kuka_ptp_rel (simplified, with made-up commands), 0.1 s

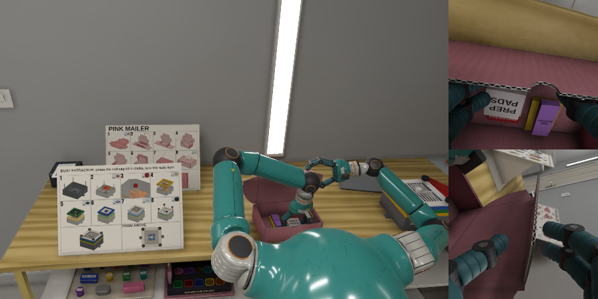R joints 63 65 -10 104 127 -57 -36, 539 -121 225, 17 97 -20, 22 16 96, 32, tips 0 -23 145, 12 27 146, -12 24 146. L joints 137 33 -96 104 94 -74 20, 452 -57 52, 20 4 -98, -18 98 0, 66, tips 0 42 145, 12 -41 146, -12 -41 147. Torso joints 347. Base. Camera -565 352 944, 87 -11 -48, -11 -99 3

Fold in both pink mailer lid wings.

R: PTP_REL {A1 0.16, A2 0.10, A3 -0.12, A4 -0.07, A5 0.07, A6 -0.14, A7 0.51}
R: GRIP(30.7)
L: GRIP(66.1)
